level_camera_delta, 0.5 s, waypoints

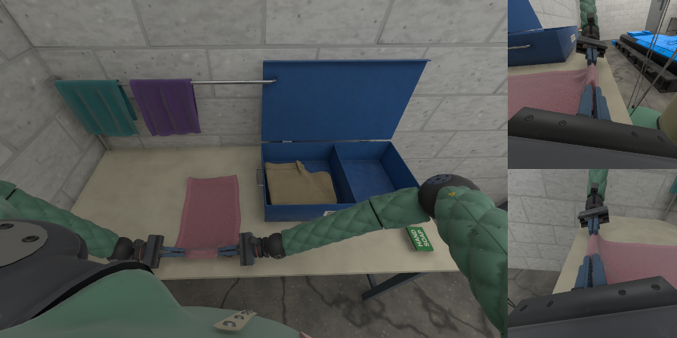R -117 799 287, -98 19 -3, -9 -30 95, 4. L -265 800 284, 98 20 3, -3 30 -95, 5. Base. Head 20 49. Camera 860, 0 76 65, 100 0 0

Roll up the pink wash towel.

R498481517542494513501 L499481517542506489501 B500500500
